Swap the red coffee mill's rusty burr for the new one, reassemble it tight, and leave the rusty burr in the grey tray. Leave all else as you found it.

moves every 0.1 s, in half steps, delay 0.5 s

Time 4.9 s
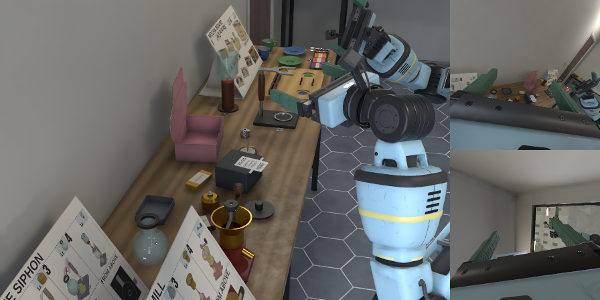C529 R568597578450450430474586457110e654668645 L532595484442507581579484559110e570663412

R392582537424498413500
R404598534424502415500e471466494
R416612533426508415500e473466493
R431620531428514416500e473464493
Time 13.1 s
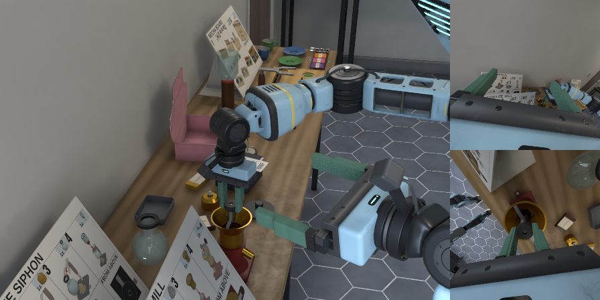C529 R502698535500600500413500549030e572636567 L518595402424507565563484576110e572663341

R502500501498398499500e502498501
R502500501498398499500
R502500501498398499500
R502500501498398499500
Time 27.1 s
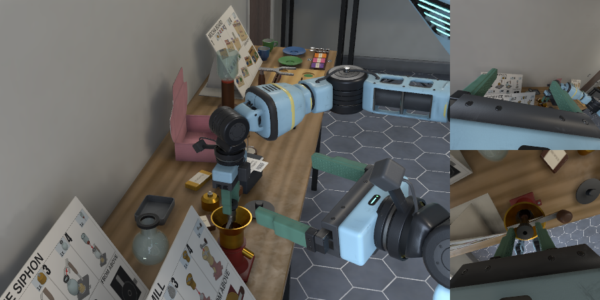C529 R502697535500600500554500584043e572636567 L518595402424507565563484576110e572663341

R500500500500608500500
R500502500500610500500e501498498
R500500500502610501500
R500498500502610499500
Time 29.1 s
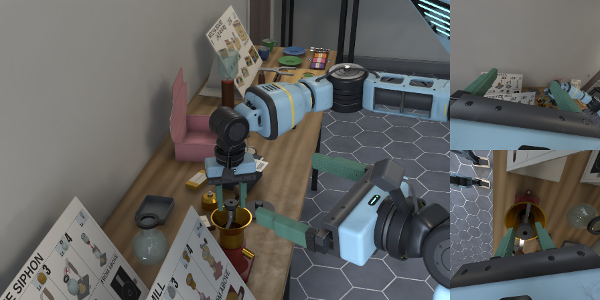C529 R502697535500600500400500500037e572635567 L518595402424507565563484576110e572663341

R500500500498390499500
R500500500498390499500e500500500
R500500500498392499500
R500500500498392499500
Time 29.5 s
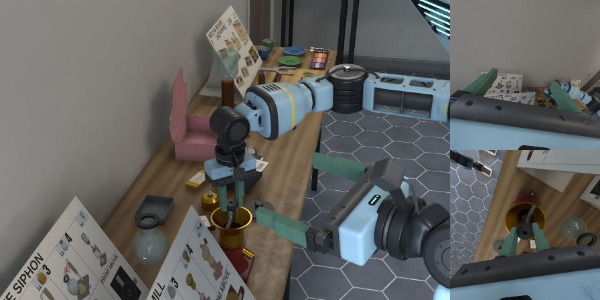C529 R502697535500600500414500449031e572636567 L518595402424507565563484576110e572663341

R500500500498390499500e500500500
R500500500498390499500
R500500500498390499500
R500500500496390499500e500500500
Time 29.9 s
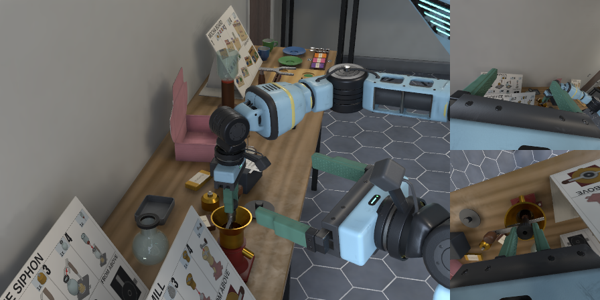C529 R502696535500600500491501400031e572635567 L518595402424507565563484576110e572663341

R500500500496392499500
R501500498498392499500
R501500498499390498500e499498498
R501500498499390498500
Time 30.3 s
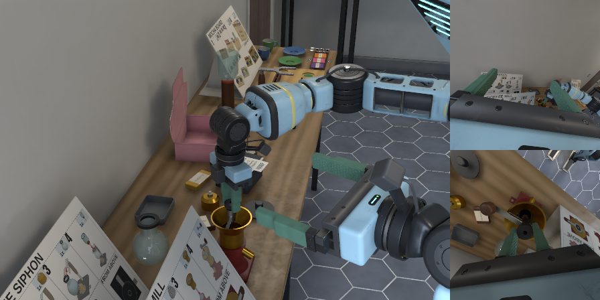C529 R502696535500600501560501420031e572635567 L519595401424507565563484576110e572663341

R501500498498392499500
R501500498498392499500
R501500498498390499500e499496498
R501500498498390499500
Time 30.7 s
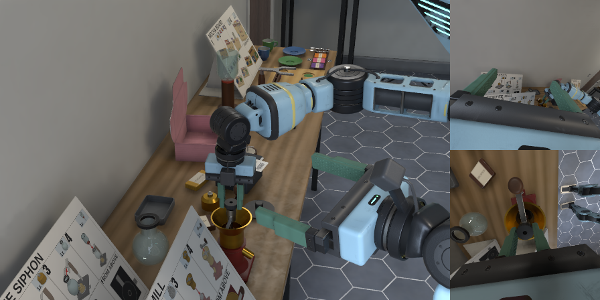C529 R502696535500600500600500501031e572636568 L518595402424507565563484576110e572663341

R501500498498390499500
R500500500498390499500
R500500500498398499500e500498500
R500500500498438499500
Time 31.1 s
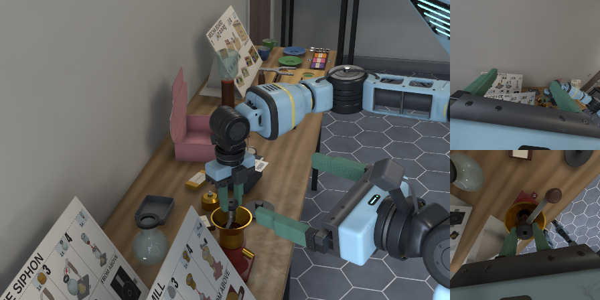C529 R502696535500600500574500567031e572636568 L518595402424507565563484576110e572663341

R500500500498478499500
hold
hold
R500500500500548500512
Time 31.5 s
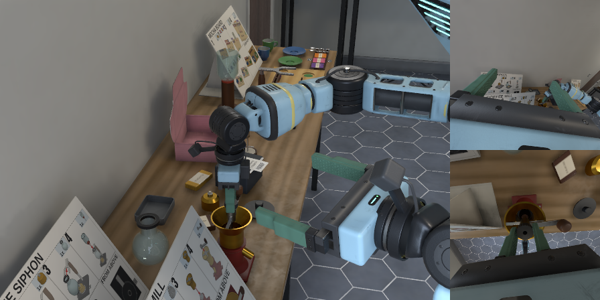C529 R502696535500600500491500600031e572636567 L518595401424507565563484576110e572663341

R500500500500594500500
R500500500500608500500e500498500
R500500500500610500500
R500500500500610500500
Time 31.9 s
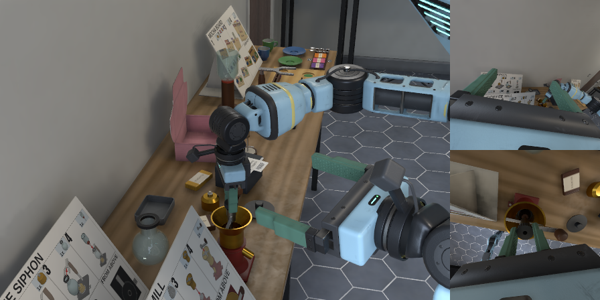C529 R502696535500600500481500598031e572636567 L518595402424507565563484576110e572663341

R502500501501610498500e500498500
R500500500501610498500
R500500500502608501500
R500500500502608501500e500496500
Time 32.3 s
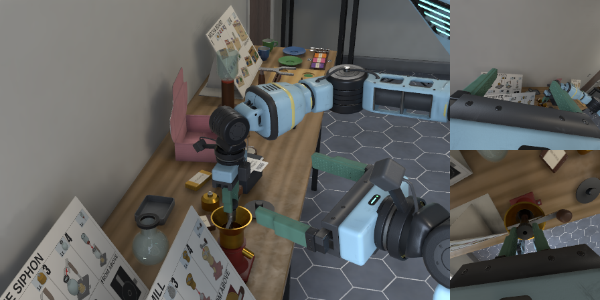C529 R502696535500600500555500584041e572636567 L518595401424507565563484576110e572663341

R500498500500610500500
R500500500500610500500
R502504501501610498500e499500498
R500500500502608499500
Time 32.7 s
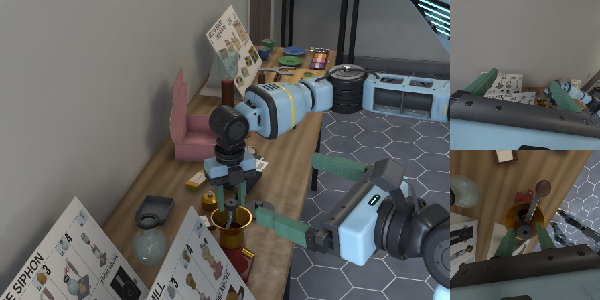C529 R502696535500600500597500525043e572636567 L518595402424507565563484576110e572663341

R498498499502608501500
R501502498500610500500e500498500
R500500500500610500500
R500498500500608500500
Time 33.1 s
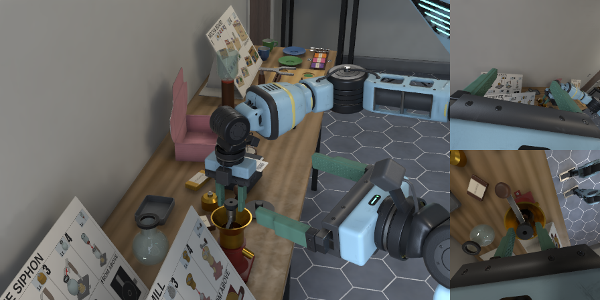C529 R502697535500600500577499436043e572636567 L518595402424507565563484576110e572663341

R500502500501608498500
R500500500502610499500e498494499
R500500500502610501500
R500498500500610500500
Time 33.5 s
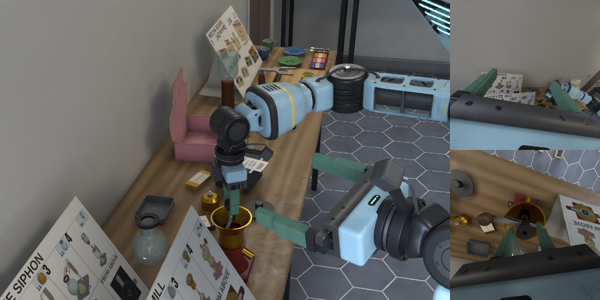C529 R502696535500600500515500401043e572635567 L518595402424507565563484576110e572663341

R500498500500610500500e500498500
R500502500502608501500
R500500500502594501460
R500500500500516500460
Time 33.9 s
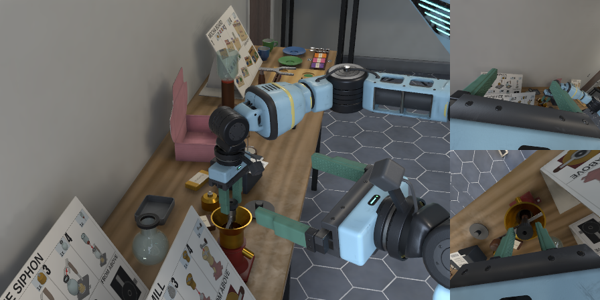C529 R502697535500600500429501429043e572635567 L518595402424507565563484576110e572663341

R500500500498434499460e500496500
R500502500498398499469
R500502500498390499500
R500500500498390499500
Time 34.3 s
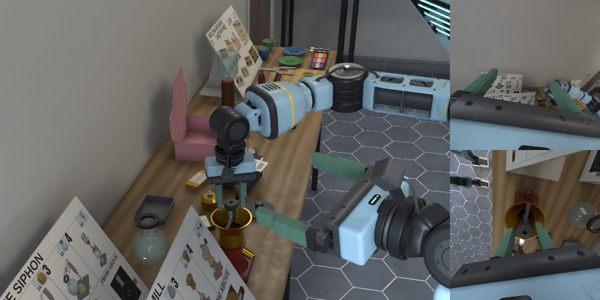C529 R502696535500600500400500501042e572635567 L518595401424507565563484576110e572663341

R500500500498390499500e500498500
R500500500498390501500
R500500500498390501500
R500500500498390499500e500500500
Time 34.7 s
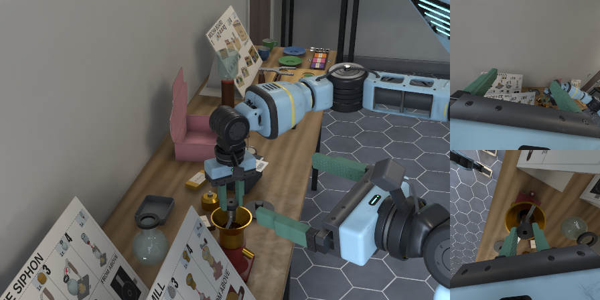C529 R502696535500600500420500441031e572635567 L519595401424507565563484576110e572663341

R500500500498390499500
R500500500498392499500
R500500500498392499500e501500498
R500500500496390499500
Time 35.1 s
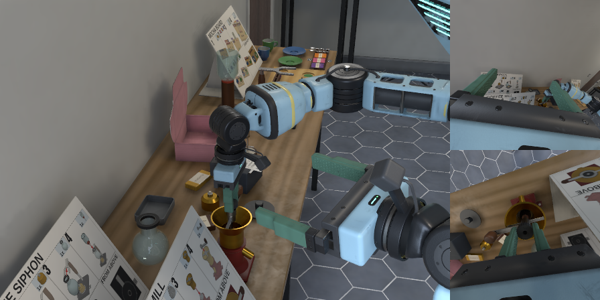C529 R502696535500600501490501400031e572636567 L518595401424507565563484576110e572663341

R500500500496390499500
R500500500498390499500e498498499
R501500498499390498500
R501500498499390498500
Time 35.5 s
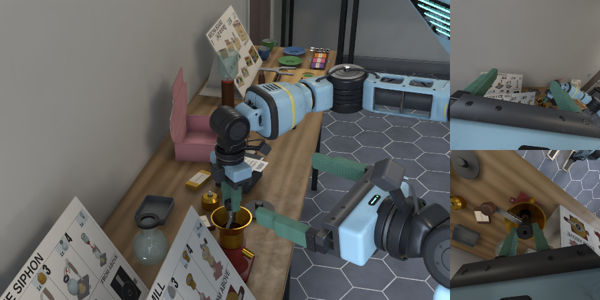C529 R502696535500600501567501426031e572635567 L519595401424507565563484576110e572663341

R501500498498390499500
R501500498498392499500e498496499
R501500498500392500500
R501500498500390500500
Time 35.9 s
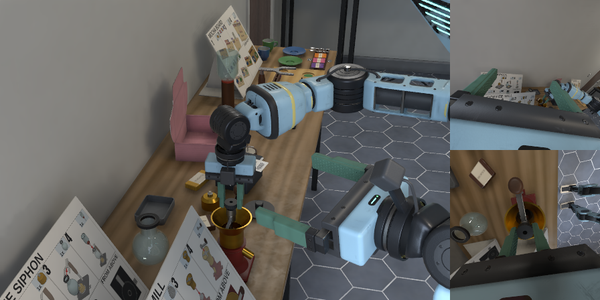C529 R502696535500600500600500490031e572635568 L518595402424507565563484576110e572663341

R500500500498390499500
R500500500498390499500e500498500
R500500500498398499500
R500500500498436499500
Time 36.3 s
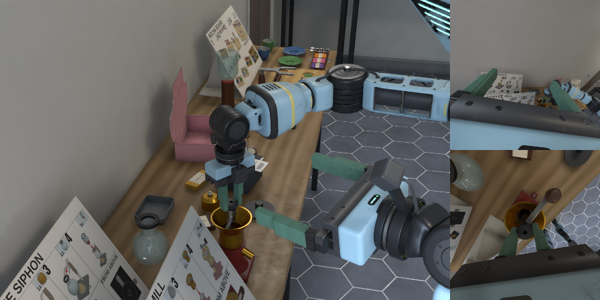C529 R502696535500600500567500574031e572635567 L518595402424507565563484576110e572663341

hold
hold
hold
R500500500500546500512
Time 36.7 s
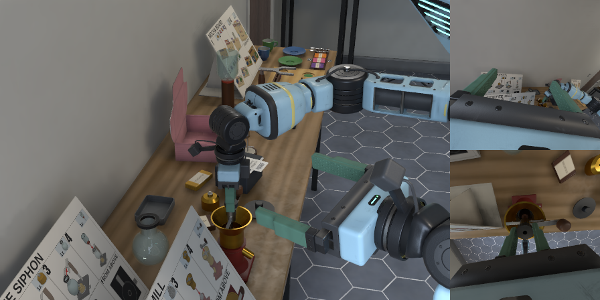C529 R502696535500600501491499600031e572636567 L519595401424507565563484576110e572663341

R500500500500594500500e500498500
R500500500500608500500
R500500500500608500500
R502502499500610500500e500498500
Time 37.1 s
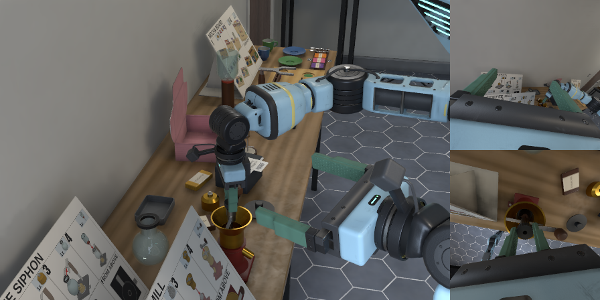C529 R502696535500600501482499598031e572636567 L518595401424507565563484576110e572663341

R500500500500610500500
R500498500500610500500
R500502500501610498500e498498499
R500500500502608499500
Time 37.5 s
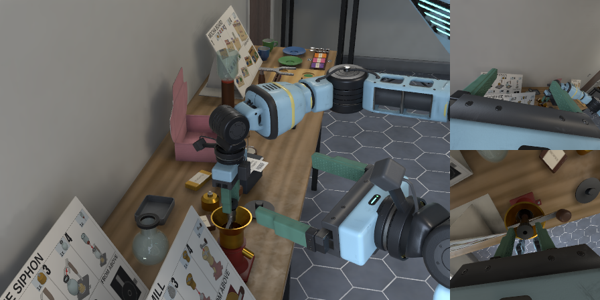C529 R502696535500600500546500589043e572636567 L518595402424507565563484576110e572663341

R500500500502608501500
R500500500500610500500
R500500500500594500460e501496498
R500500500500518500460
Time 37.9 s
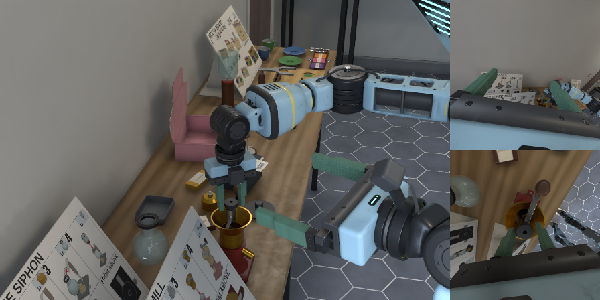C529 R502696535500600500599500515043e572636567 L518595402424507565563484576110e572663341

R500498500500436500460
R500500500500400500490
R500500500498394499490e498498499
R500500500498394499490
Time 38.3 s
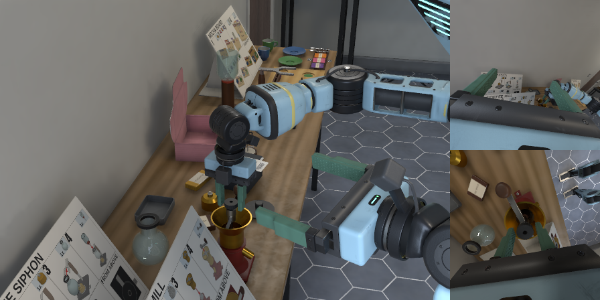C529 R502696535500600500580500440041e572636567 L519595402424507565563484576110e572663341

R500500500500392500500
R500498500500392500500
R500498500498394499500e500496500
R500498500498394499500
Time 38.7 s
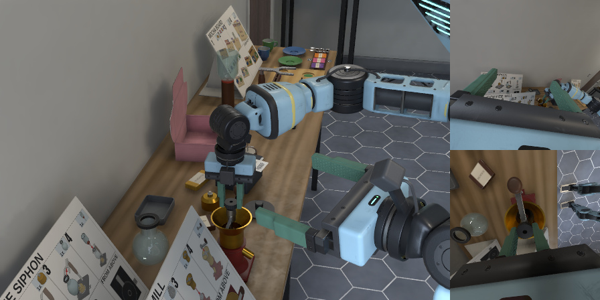C529 R502696535500600500600500498030e572635567 L518595402424507565563484576110e572663341

R500498500499394502500
R500498500499394502500e500498500
R500498500498402499500
R500498500500438500500
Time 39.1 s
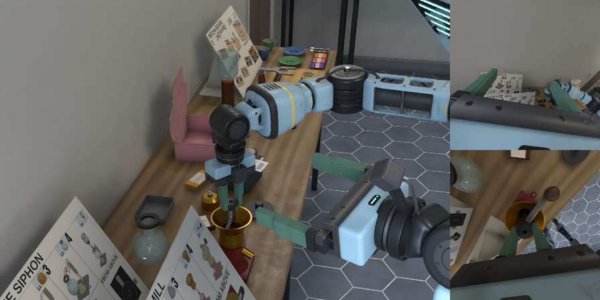C529 R502695535500600500576500565030e572636567 L518595402424507565563484576110e572663341

R500502500500478500500
hold
hold
R500484500
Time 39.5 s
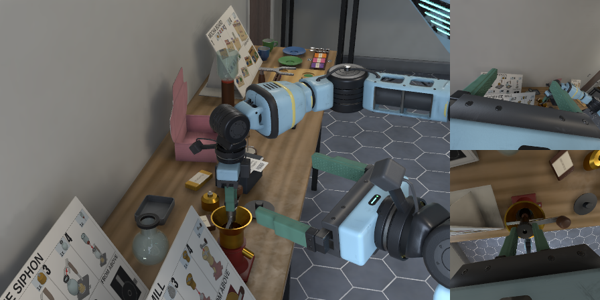C529 R502695535500600500498500600030e572635567 L519595401424507565563484576110e572663341

R502466501
R510460503500502500500
R521468508500504500500
R541492515500508500500e525488544
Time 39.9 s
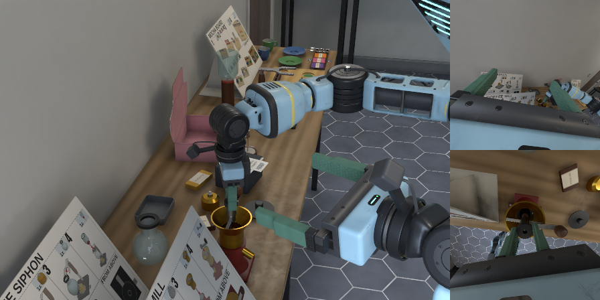C529 R502695535500600500488500599030e572635567 L518595402424507565563484576110e572663341

R565520522501512498500
R573544528501514498500
R570554532500516500500
R565566534500516500500
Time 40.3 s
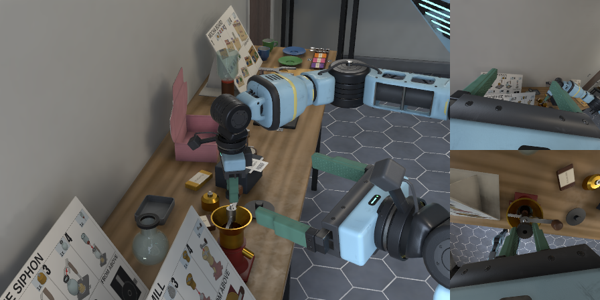C529 R504688535500600500489500599030e573633569 L518595401424507565563484576110e572663341

R559572535500514500500
R548576538500514500500
R538580542500514500500e536528528
R528584543499516498500e528528520
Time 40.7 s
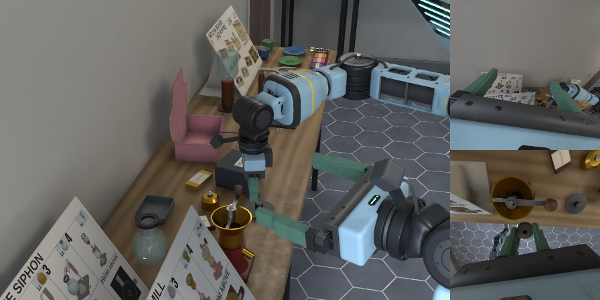C529 R519696541500600500500500600030e583635584 L519595402424507565563484576110e572663341

R518586542500516500500e522534512
R507588541500514500500e514538502
R500588539500514500500e506538493
R496580530502512501500
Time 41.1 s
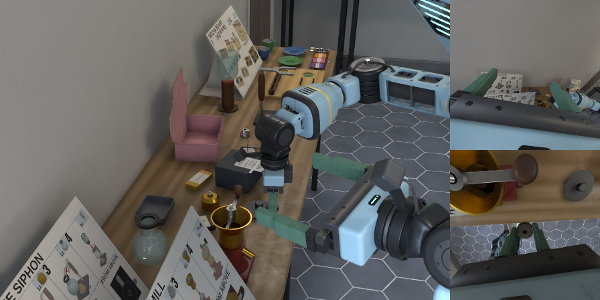C529 R530712550500600500511500599030e593642592 L518595402424507565563484576110e572663341

R495570517502510501500
R496548507
R498528501
R499512498
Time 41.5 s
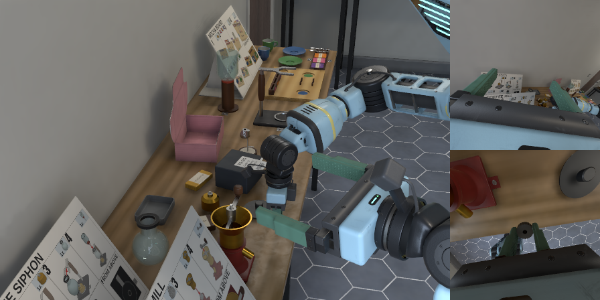C529 R532729558501600500522500598030e596648593 L519595401424507565563484576110e572663341

hold
hold
hold
hold
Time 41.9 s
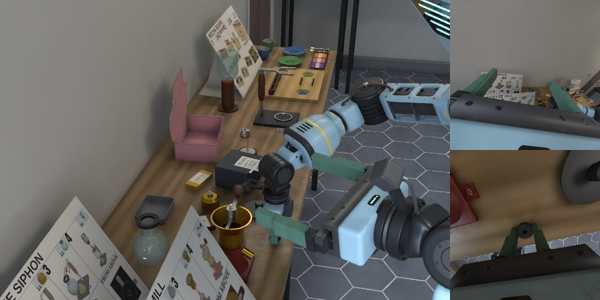C529 R531743561501600500527500596030e595655590 L518595402424507565563484576110e572663341

hold
R502508501500500500515
hold
hold
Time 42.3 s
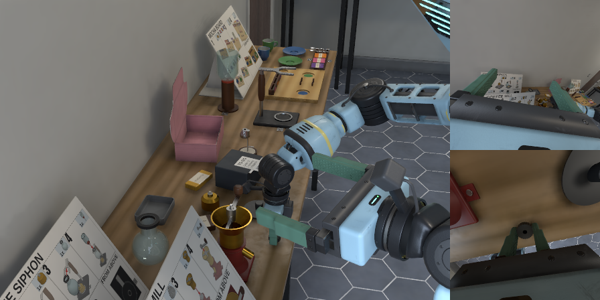C529 R531743561500600500527499596030e595655590 L519595401424507565563484576110e572663341

R499500498
R497484497499500502500
R495456496502500507500
R492434500504500518503
R486428496507498527500
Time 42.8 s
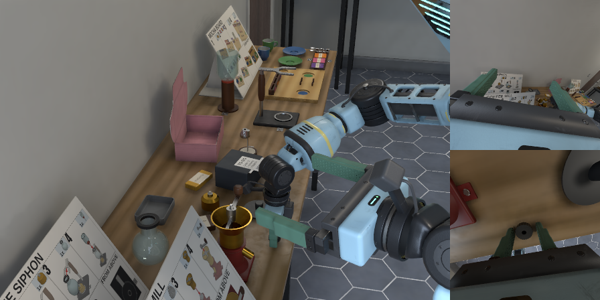C529 R532744561500600500527499596045e595656590 L519595402424507565563484576110e572663341

R483428495509498534500
R477426492511500536500e524466525
R476426489509500536500
R476428487509498536500
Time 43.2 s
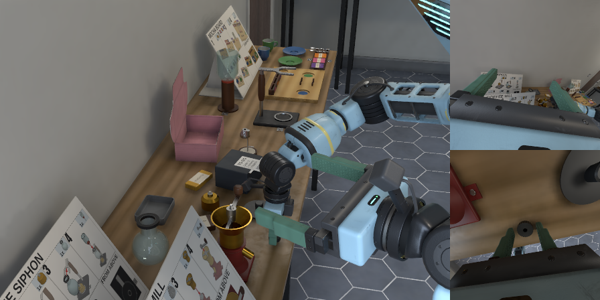C529 R531737561496600501527500596045e598652593 L518595401424507565563484576110e572663341

R476426489511498536500
R476426489511500536500
R474426489509500536500
R474426489509498536500
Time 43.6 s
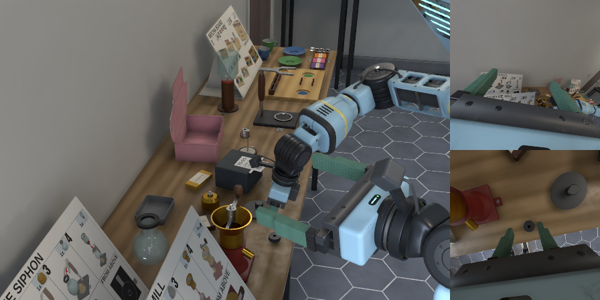C529 R527723560474596508527500596048e602646598 L519595402424507565563484576110e572663341

R472426488509500536500
R471426486509500536500
R468444487509498534500
R467476491507498527500
